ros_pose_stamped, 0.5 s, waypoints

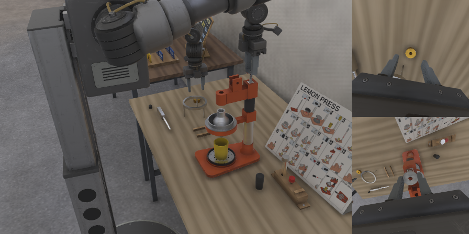R 518 26 386, 1 0 -100, 9 -100 0, 34. L 440 500 77, 0 0 -100, 100 -1 0, 58. Base. Camera 24 -1080 973, 16 82 -54, 97 -23 -6
right_pose: {position: {x: 0.5182, y: 0.0256, z: 0.3856}, orientation: {x: 0.999, y: 0.045, z: 0.003, w: 0.000}}
right_gripper: {position: 0.0342}
left_pose: {position: {x: 0.4401, y: 0.5000, z: 0.0768}, orientation: {x: 0.712, y: 0.702, z: 0.000, w: 0.000}}
left_gripper: {position: 0.0575}
base: {forward: 0.0000, left: 0.0000, turn_left: 0.000}

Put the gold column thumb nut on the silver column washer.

right_pose: {position: {x: 0.5198, y: 0.0257, z: 0.3774}, orientation: {x: 0.999, y: 0.041, z: -0.003, w: 0.002}}
right_gripper: {position: 0.0000}
left_pose: {position: {x: 0.4401, y: 0.4999, z: 0.0769}, orientation: {x: 0.712, y: 0.702, z: -0.001, w: 0.000}}
base: {forward: -0.0001, left: 0.0000, turn_left: 0.000}
